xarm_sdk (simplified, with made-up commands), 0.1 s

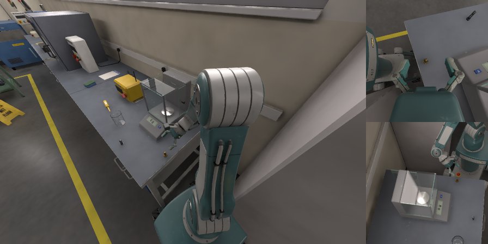R 354 -19 135, 14 73 -67, 99 -6 14, 70. Camera 8 109 664, 57 -39 -72, -56 -83 0
arm.set_servo_cartesian([354.5, -19.5, 135.1, 168.0, -46.6, 95.4])
arm.set_gripper_position(848)

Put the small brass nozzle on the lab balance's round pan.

arm.set_servo_cartesian([347.9, -30.0, 114.7, 172.0, -50.8, 84.4])
